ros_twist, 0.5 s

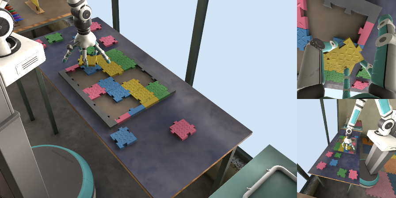R 456 -78 68, 0 1 -100, 86 52 0, 83, tips 0 -49 146, 106 -35 135, 29 40 146, -29 40 146, -105 -34 135. Base. Camera -422 -890 938, 63 33 -70, 49 -87 3

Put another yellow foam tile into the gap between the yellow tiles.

twist: {linear: {x: 0.030, y: -0.275, z: -0.023}, angular: {x: 0.00, y: 0.00, z: 0.98}}
gripper: {position: 0.079}
thumb: {thumb_x: 0.000, thumb_y: 0.000, thumb_z: 0.000}
index: {index_x: 0.000, index_y: 0.000, index_z: 0.000}
middle: {middle_x: 0.000, middle_y: 0.000, middle_z: 0.000}
ring: {ring_x: 0.000, ring_y: 0.000, ring_z: 0.000}
little: {little_x: 0.000, little_y: 0.000, little_z: 0.000}
cmd_vel: {linear: {x: 0.000, y: 0.000}, angular: {z: 0.000}}
